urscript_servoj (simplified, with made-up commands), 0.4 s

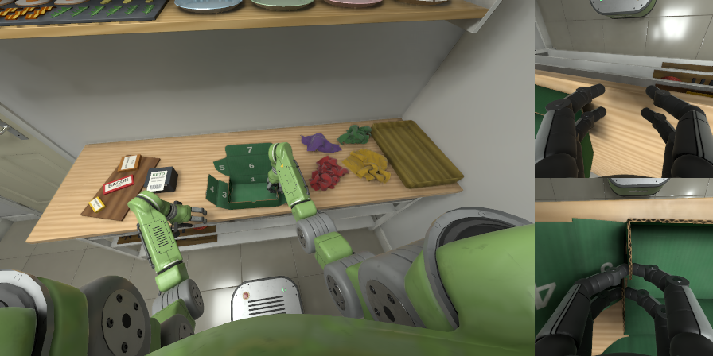R joints -10 9 33 58 137 124 57, 547 -117 907, 0 0 -100, 0 100 0, 0, tips 18 2 142, 18 15 143, -18 6 142, -18 -8 142. L joints 24 -16 34 88 152 132 23, 432 258 910, 14 -31 -94, 2 95 -31, 55, tips 18 37 147, 18 -34 147, -18 -34 147, -18 34 147. Torso joints 824. Base. Camera 104 -9 1659, 56 -7 -83, -13 -99 0
right: servoj([-0.1681, 0.1521, 0.5787, 1.0125, 2.3917, 2.1608, 0.9900])
right: rq_move(255)
right: set_thumb([0.018, 0.002, 0.142])
right: set_index([0.018, 0.015, 0.143])
right: set_middle([-0.018, 0.006, 0.142])
right: set_ring([-0.018, -0.008, 0.142])
left: servoj([0.4137, -0.2716, 0.5855, 1.5299, 2.6610, 2.3037, 0.4090])
left: rq_move(143)
left: set_thumb([0.018, 0.037, 0.147])
left: set_index([0.018, -0.034, 0.147])
left: set_middle([-0.018, -0.034, 0.147])
left: set_ring([-0.018, 0.034, 0.147])
set_torso([0.824])
set_base([0.000, 0.000, 0.0000])

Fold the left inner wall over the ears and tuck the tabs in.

right: servoj([-0.1682, 0.1550, 0.5772, 1.0094, 2.3911, 2.1608, 0.9909])
right: set_thumb([0.018, 0.019, 0.130])
right: set_index([0.018, -0.008, 0.132])
right: set_middle([-0.018, -0.003, 0.137])
right: set_ring([-0.018, 0.001, 0.137])
left: servoj([0.4256, 0.0336, 0.5424, 1.2253, 2.6272, 2.3621, 0.3482])
left: rq_move(154)
left: set_thumb([0.018, 0.033, 0.147])
left: set_index([0.018, -0.033, 0.146])
left: set_ring([-0.018, 0.033, 0.147])
set_base([0.000, 0.000, -0.0006])
